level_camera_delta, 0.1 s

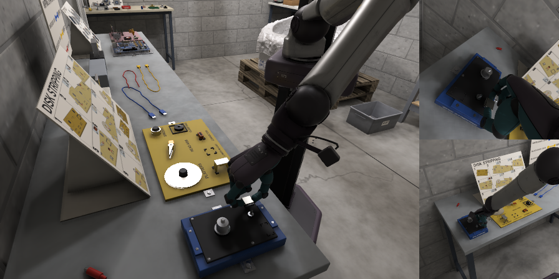R 86 415 365, 0 100 0, -93 0 -37, 9, tips 18 30 107, 18 63 108, 6 45 63, -10 42 56, -22 42 51. Base. Camera 451, 1 56 83, 100 -2 0

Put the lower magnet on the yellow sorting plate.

R500497502500500500491t501514493i503486492m500500500r499500500l500500500 B500500500
